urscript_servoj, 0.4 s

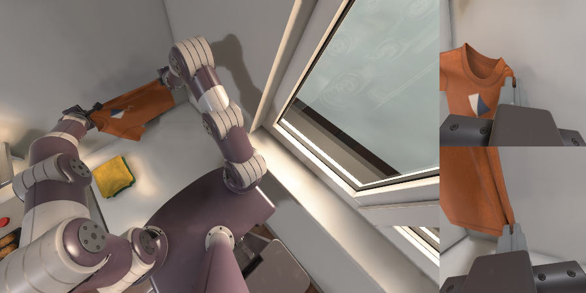R joints 3 50 -10 101 -8 -21 -84, 705 -208 360, 87 1 -50, 50 0 87, 4. L joints -1 13 75 32 130 -2 -39, 702 186 362, 85 2 -52, 52 0 85, 4. Torso joints 835. Base. Camera -6 -38 890, 35 -27 -90, -61 -79 0
servoj([0.0487, 0.8732, -0.1772, 1.7579, -0.1471, -0.3708, -1.4604]) # right
rq_move(244) # right
servoj([-0.0163, 0.2291, 1.3018, 0.5578, 2.2616, -0.0426, -0.6833]) # left
rq_move(245) # left
set_torso([0.835])
set_base([0.000, 0.000, 0.0000])

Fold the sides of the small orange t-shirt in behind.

servoj([0.0529, 0.8235, -0.1266, 1.8782, -0.1236, -0.4552, -1.4924]) # right
rq_move(255) # right
servoj([-0.0176, 0.0856, 1.5145, 0.5256, 2.2329, -0.0400, -0.6496]) # left
rq_move(241) # left
set_base([0.000, 0.000, 0.0004])
